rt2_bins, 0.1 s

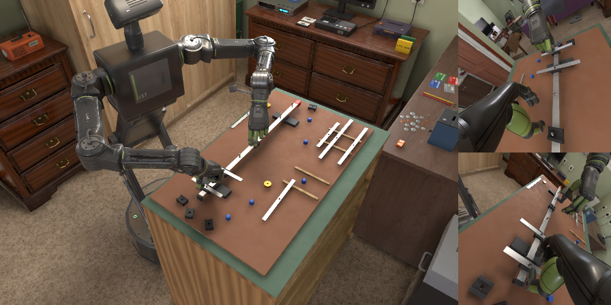R 500 -34 942, 2 -10 -99, -26 96 -10, 15, tips 18 26 107, 17 68 107, 6 43 74, -10 40 65, -21 39 59. L 451 223 982, 0 0 -100, -72 69 0, 38, tips 15 -20 125, 24 -73 126, 6 -74 126, -10 -40 66, -21 -39 60. Base. Camera 1237 -466 1926, -58 42 -70, 61 79 -3

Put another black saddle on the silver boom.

0 127 126 129 128 128 125 215 128 128 128 128 128 128 128 128 128 128 128 128 128 128 128 128 128 128 128 128 128 154 128 128 128 128 128 128 128 128 128 128 128 128 128 128 128 128 128 128
